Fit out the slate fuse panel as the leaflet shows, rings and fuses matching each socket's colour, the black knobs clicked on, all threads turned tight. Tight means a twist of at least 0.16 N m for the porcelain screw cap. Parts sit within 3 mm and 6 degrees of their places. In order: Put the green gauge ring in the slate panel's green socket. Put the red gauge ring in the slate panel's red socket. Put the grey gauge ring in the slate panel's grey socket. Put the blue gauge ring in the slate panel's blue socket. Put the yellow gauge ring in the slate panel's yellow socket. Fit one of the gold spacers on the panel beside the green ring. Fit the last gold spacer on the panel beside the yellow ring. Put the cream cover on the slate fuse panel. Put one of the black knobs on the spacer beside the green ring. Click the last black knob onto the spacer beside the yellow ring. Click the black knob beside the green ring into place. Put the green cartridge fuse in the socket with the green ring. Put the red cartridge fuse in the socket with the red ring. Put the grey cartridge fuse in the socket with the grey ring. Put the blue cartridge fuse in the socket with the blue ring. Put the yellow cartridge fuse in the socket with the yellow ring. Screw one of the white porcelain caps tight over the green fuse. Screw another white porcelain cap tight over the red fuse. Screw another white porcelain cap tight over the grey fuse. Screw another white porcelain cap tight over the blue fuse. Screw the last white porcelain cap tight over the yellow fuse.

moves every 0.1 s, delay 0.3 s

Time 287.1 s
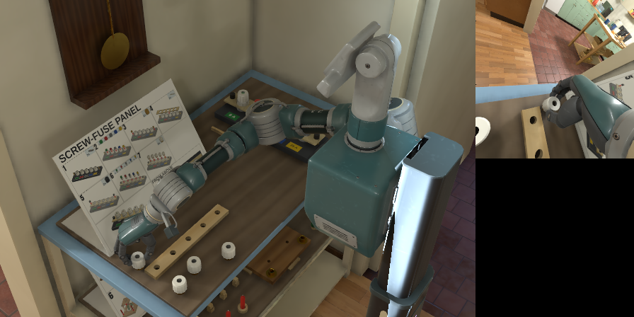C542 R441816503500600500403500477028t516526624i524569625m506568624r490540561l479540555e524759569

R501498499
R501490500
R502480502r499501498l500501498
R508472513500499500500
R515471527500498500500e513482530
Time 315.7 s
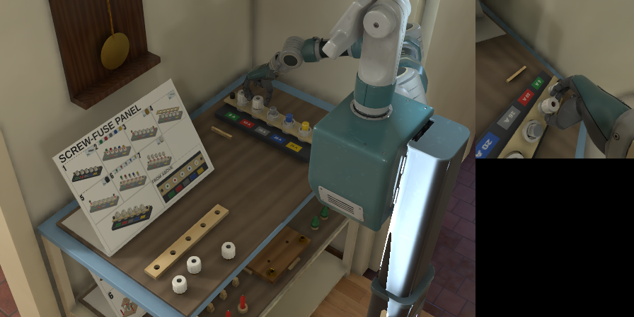C542 R519803652501600500406500535041t515519624i524575626m506574625r490540566l479538559e612727609

R500500498500460500500t500511500
R500500498500458501500t500505500i500494500m500495500
R500499498500470501500t500504500i500499500m500495500
R500499498500488500500t499503499i499497499m500499499
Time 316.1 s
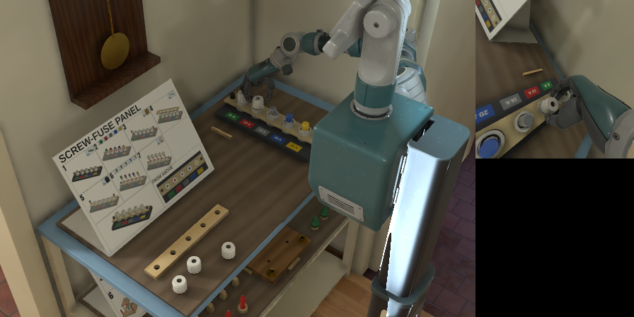C542 R519803652500600500401500486030t515525625i524570626m506570625r490540566l479538559e606731609

R501499498500512500500t500512497i499494498m500496498r500500498l500501499
R501500498501531499500t500516496i499493498m500495498r500500497l501500497
R501500498501540499500t501516496r500500497l501500497
R500499498501538500500t502515496i499492498m500493498r500500497l501501497
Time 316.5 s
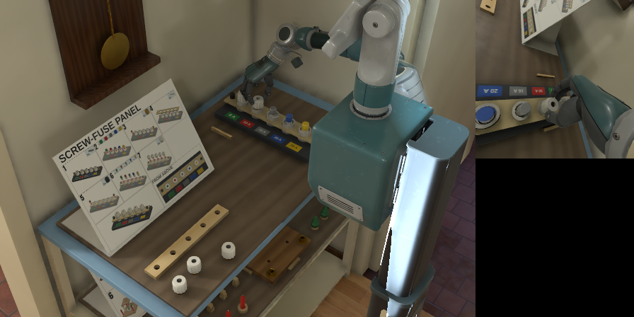C542 R519803652500600500403500474029t515525625i524568625m506569625r490540565l479539559e602733609

R500500499500535501500t503517495i499491498m499492497r500500497l501500497
R500500499500533500500r500500497l500500498
R499500498500532500500t503518495i498491498r500500497l500500498
R499500498500532500500t503519495i498490498m500492498r500501497l500501498
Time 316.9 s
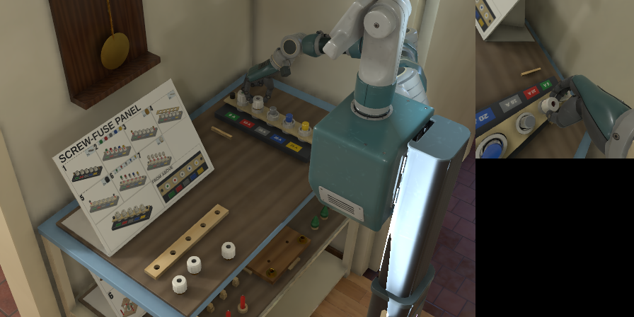C542 R519804652500600500405500530027t514526624i524568625m506568625r490540561l480539554e611728609

R499500499500533500500
R499500499500535500500l500501499
R500500499500542500500t503520494m500492497r499501499l500501499e486508501
R500500499501550500500
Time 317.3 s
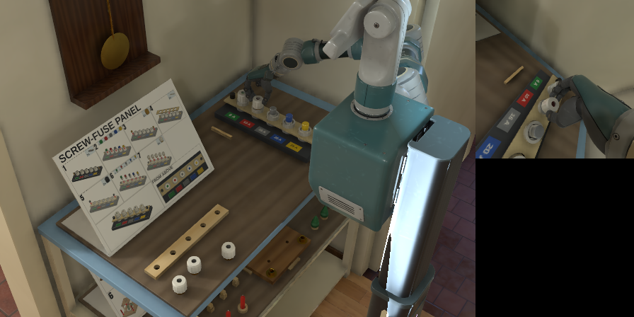C542 R519804651501600500427500568027t514526624i524568625m506568625r491541557l479540552e612728609

R499500499501556499500
R499500499500559499500r500501499l500501499
R500500500500561500500e449518498
R500500500500561499500
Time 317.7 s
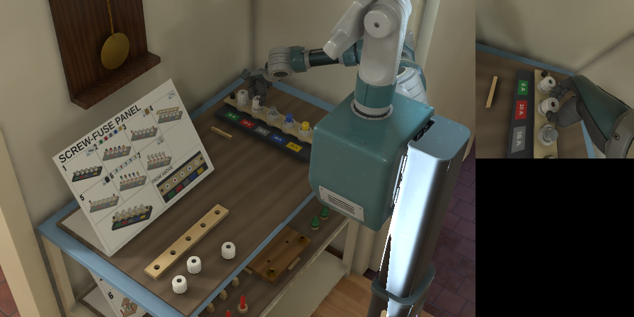C542 R519804651500600500487500599027t514526624i524568625m506568625r490542557l479541551e604733609

R500500499500561499500
R500500499499560499500t506521494m500493498r500501500
R500500498499544499500
R501500498499522499500e477500495
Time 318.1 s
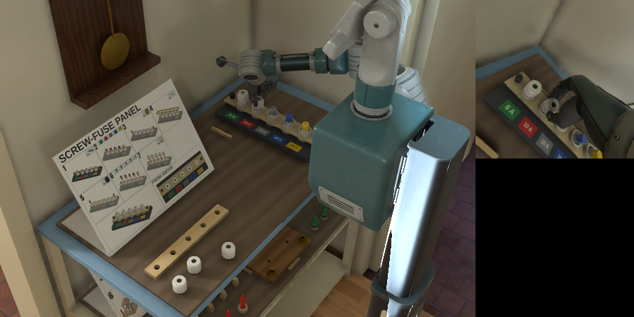C542 R518804651500600500564500577027t513526624i524567625m506568625r490542556l478542551e584739607

R501500498
hold
hold
R500500499500499500500t504514497i499494499m500495499
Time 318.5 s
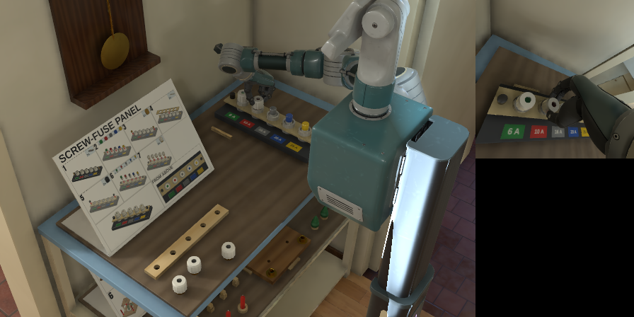C542 R518804651500600500584500555027t514526624i524567625m506568625r490543556l478542551e573741605

R500499499500498500500t501503500i500499500m500499500
R501499499499498500500t500499500i500501500m500501500
R500500499499495500500t500499500i500501500m500501500
R500499499499477500500t500499500i500502500m500502500
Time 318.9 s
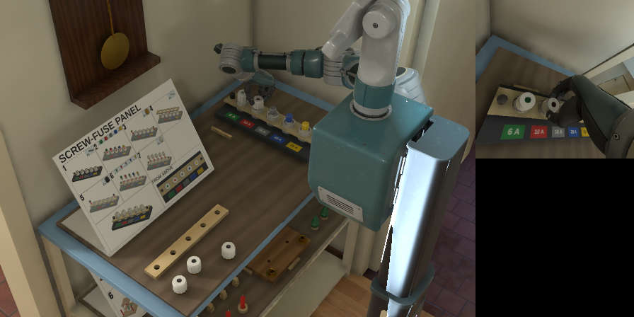C542 R518803651500600501583499556028t514525624i524568626m506568625r490543556l478542551e573741605

R500498498500456500500t500499500i500503500m500503500
R502497498500443500500t501495500i500505500m500505500r500499502l500499501e553487511
R502498497500441500500m500504500r500500504l501498505
R501498498500440500500i500503500r500499503l500499504
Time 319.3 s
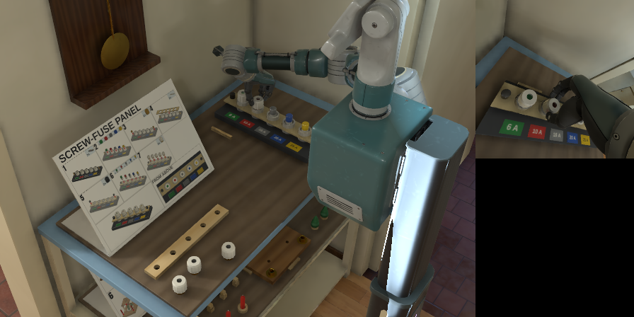C542 R518803652500600500563500578033t514522625i524570626m506571625r490543556l478542551e581740607

R500498498500440500500t501499500r500497504l501498503
R500498498500441500500r500498504l500499504e543481500
R501499498499444500500r500498504
R500499499499452501500r500500502l500501503e520481501
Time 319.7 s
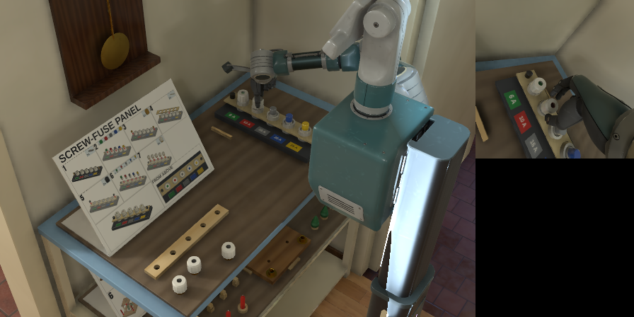C542 R519803651501600501476500597041t515518625i524575626m506575625r490540561l479539555e602734609

R500499500500460501500r500500502l501500502
R500499499500465501500
R501499499500467501500r500500502
R501499500499468501500
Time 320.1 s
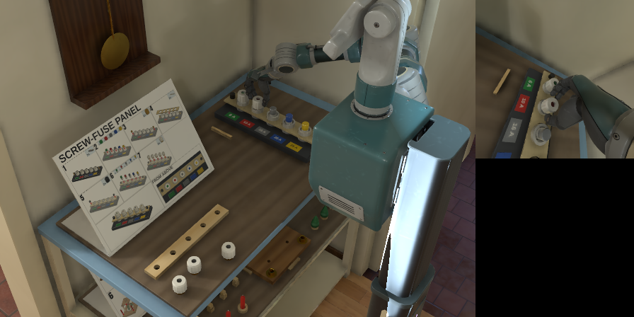C542 R519803651501600500427501568042t515518625i524575626m506575625r490540564l479539559e611726609

R500499500500469501500
R499500499500469501500
R499499499500466501500t500506500i500494500m500494500
R500500498500460500500t500511500m500490500
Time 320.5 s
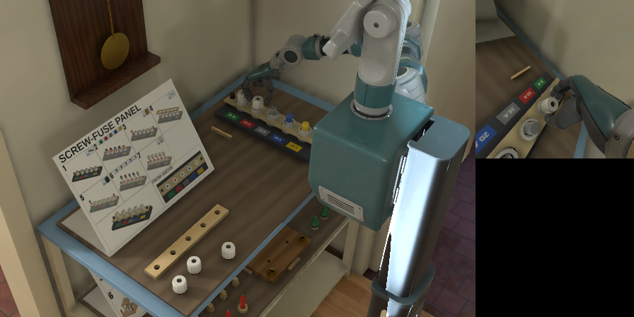C542 R519803652500600501403500525042t515518625i524575626m506575625r490540566l479539560e611726610

R500499498500457501500t500505500i500494500m500495500
R500500497500469501500i500499500m500495500
R500499498500488500500t500506498i499495499m500497499r500501499l500500499
R501499498501513499500t500516496i499493498m500495498r500500497l500500498
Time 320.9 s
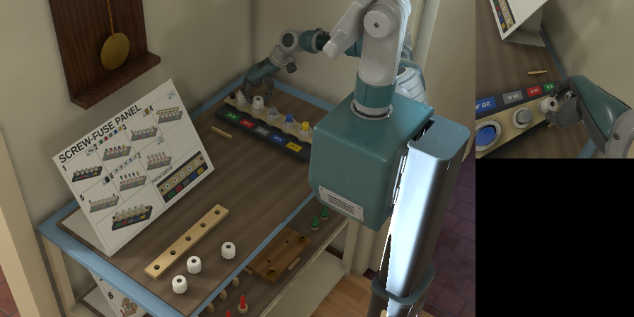C542 R519804652500600500402500479030t515524625i524570626m506568626r490540566l479539560e603732610

R502500498501532499500t501522493i499490497m500493496l500500497
R501500498501540500500t502520495i499491498r500500497
R500499498500538500500i498490498m500491497r500500497l501501497
R500499498500535500500t504519495i498489497m500490497r500500497
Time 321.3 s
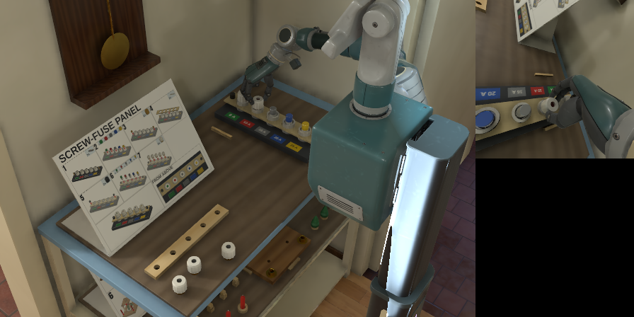C542 R519804652500600501400501494027t514526624i524568625m506568625r490540564l479539557e605731610

R499500498500532500500r500500497l501501498
R500500498500532500500t503517495i498490497m500491497r500500497l500500498
R500500498500533500500t503519495l500500498
R499500498500533500500m500491497r499501498l500500498
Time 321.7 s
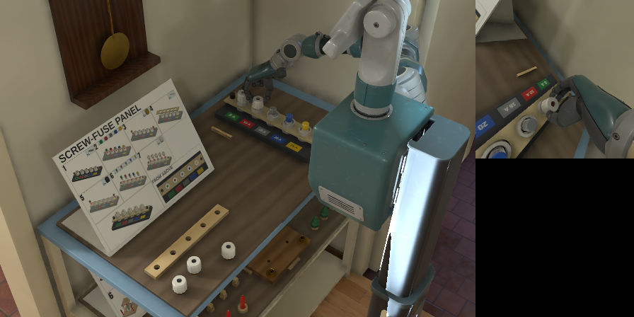C542 R519804652501600500408500540027t514526624i524568625m506567625r491540560l479540554e612727609

R499500498501534500500i498490498l500501498
R499500498501541500500r500501499
R499500499500550500500t504520494r500501499l500501499
R499500499500557500500
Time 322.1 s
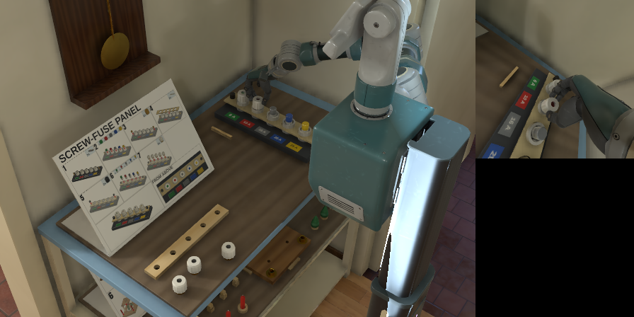C542 R519804651500600500436500577027t514526624i524568625m506567625r490541558l479541552e611728609

R499500499500559500500e455516501
R499500499500560499500r500501499
R499500499500561499500
R499500499500561499500
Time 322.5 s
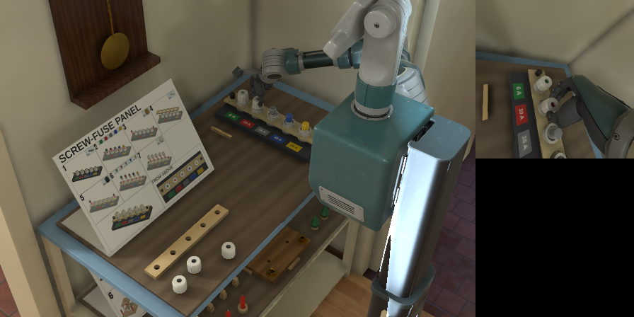C542 R519804651500600500497500600027t514525624i524568625m506567625r490541557l478541551e600734609

R499500499500560499500
R500500498499544499500
R500500498499522500500t507521494r499501500
Re492497500
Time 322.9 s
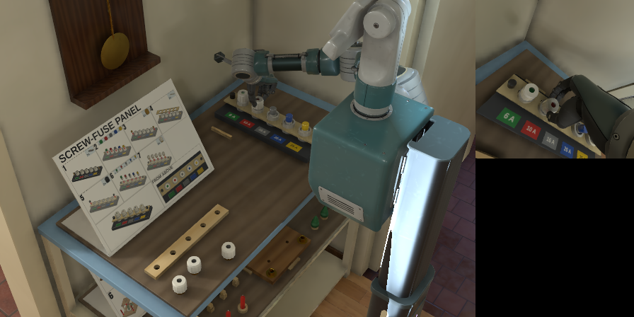C542 R519804651500600500572500570027t513525624i523567625m506567625r490542556l478541551e578740606

hold
hold
hold
R499499499499498500500t503514497i499494498m500494498
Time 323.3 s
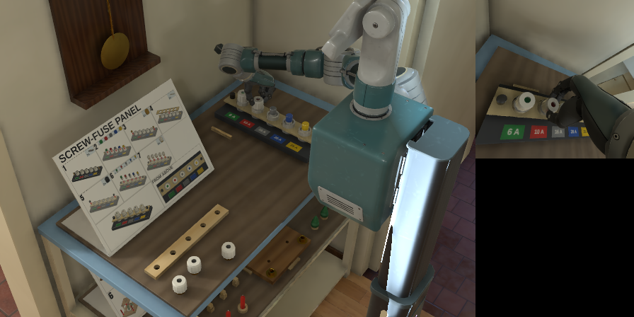C542 R519804651500600500584500555027t514525624i523568625m506567625r490543556l478541551e573740605

Rt501503500i500498500m500499500
R500499499500498500500t500499500i500501500m500501500
R500499499500495500500t500499500i500501500m500501500
R500499499500477500500t500499500i500502500m500502500
R500498499499456500500t500498500i500502500m500502500
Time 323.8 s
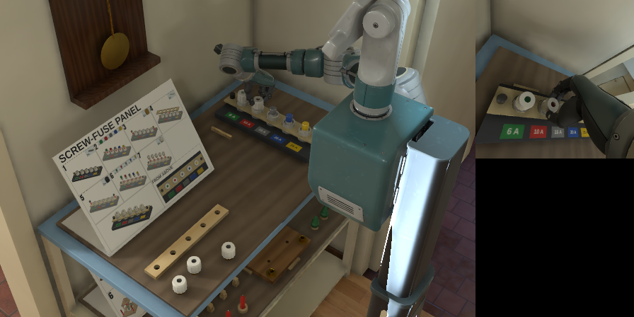C542 R519804651501600500583499556029t514524625i524569626m505568625r490543556l478541551e573740605

R501498498499444500500t501495500i500505500m501505500r500499502l500499501
R501497498500441500500m501506500r500499504l501497503e554485508
R501498498500441500500t501498500m501504500l500498505
R500497498500441501500r500499506l500499503
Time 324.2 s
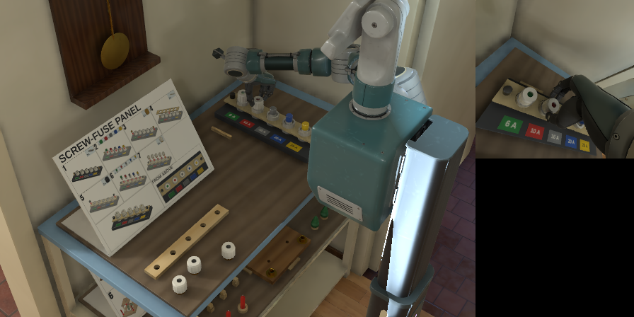C542 R518803652501600500546500589036t514521624i524572626m505571625r490542557l478541551e587738608

R500498498499442501500l500500502e543481500
R501498499499444501500r500499504l501500502
R501498499500452501500r500500502e521480501
R500498500500461501500r500500502l501500502
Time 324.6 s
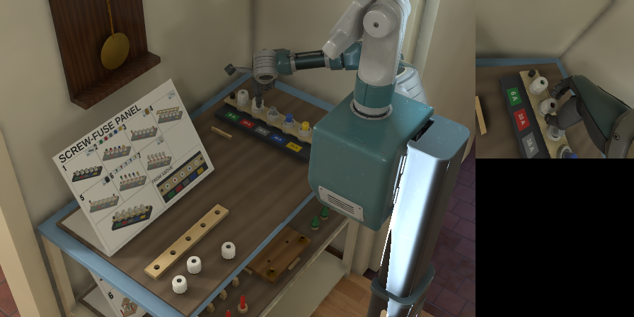C542 R519803651501600500467500594041t515519624i524575626m506575626r490541563l478539556e606731609

R499498500500466501500
R500499500500468501500l500500502
R501499500500468501500
R501500499500469501500
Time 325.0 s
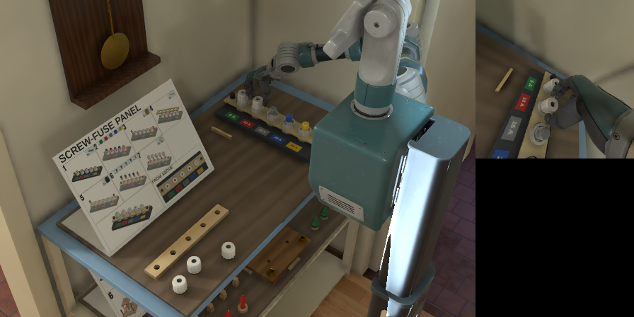C542 R519803651501600500420501560041t515519624i524575626m506575626r490541566l479539558e612725610

R499499499500469501500
R499499499500466500500e485519499
R499499499500461500500e477528497
R500501498500457500500
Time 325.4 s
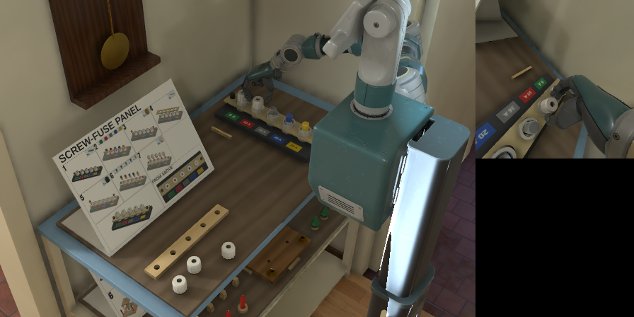C542 R519803652500600501404500527041t515519624i524575626m506575626r490541566l478539559e611726610

R501501498500455501500
R500500499500454501500
R500501498500459500500t500505500i500495500m500495500
R500502497501476500500t500510500i500489500m500489500
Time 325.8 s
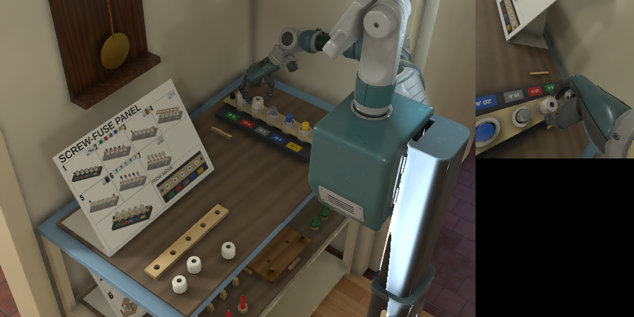C542 R519804652500600500406500466041t515519624i524575626m506575626r490541566l478539559e599735609

R501502498501491499500t500504499i500498499m500498499
Rt501513497i499495498m500496498r500500498l501501499
Rt502523493i498489497m499491496r500500497l501500497
Rt503531489i498483495m499485494r500500497l501500497
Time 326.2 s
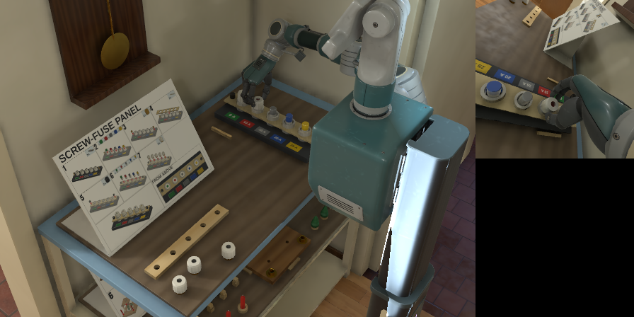C542 R519805652499600500425499434031t515523625i524569626m506569626r490541566l478539559e584736609

R501500498500507500500t503529489r500500497l501500497
R501500498500523500500t504529490i498482495m500486495r500500497
R501499497501538500500t503523493i498486496m500490497r500500497l500500498
R501499497501546500500t504526491i498484496m500489496r500500497l500500498
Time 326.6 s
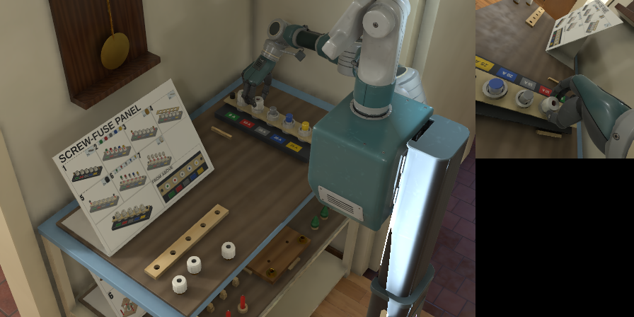C542 R519805652499600500423499436026t514527624i524569625m506567624r490540563l479539556e584736609

R500499498500547500500t505530489i498482495m500486495l500501498e545489499
R500500498500543500500r500501497l500501498
R500500498500538500500t506531488l500501498
R500500497500535500500r500501498
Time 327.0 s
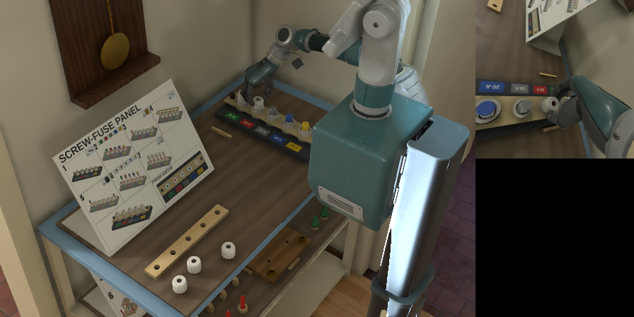C542 R519805652500600501401500487026t513527624i524568625m506568624r490540559l479540553e605735608

R500500497500533500500r500501499l500501499
R499500497500533500500e506504497
R499500497501533500500e504516494
R499500498501530500500t507531488r500501499e500521493
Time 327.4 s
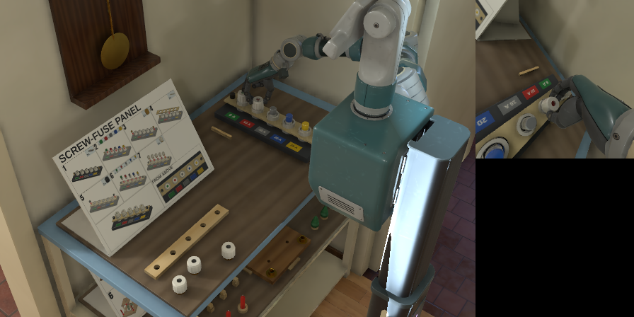C542 R519805652501600500407501536026t514527624i524568625m506567624r490541557l478541551e612730608

R499500498501519500500
hold
hold
hold
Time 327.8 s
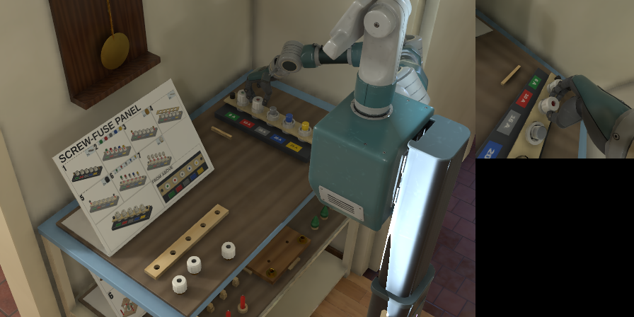C542 R519805652500600500427500568026t514526624i524568625m506567624r490542556l478541551e613736606

R499500498500521500500e493517496
R499500498500540500500
R499500498501536500500
R499500499501517500500
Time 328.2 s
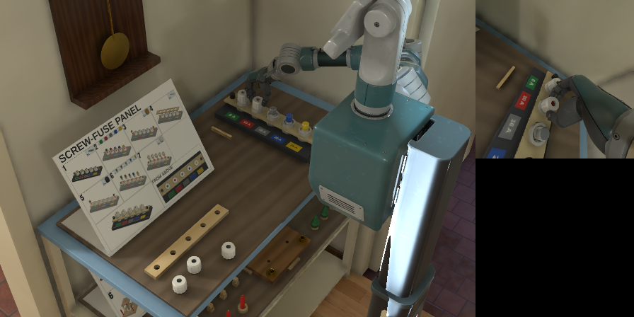C542 R519805652500600500429500570026t515526624i524568625m506567624r490543556l478541551e613737606

hold
hold
R499500499500523499500
R499500499500542500500
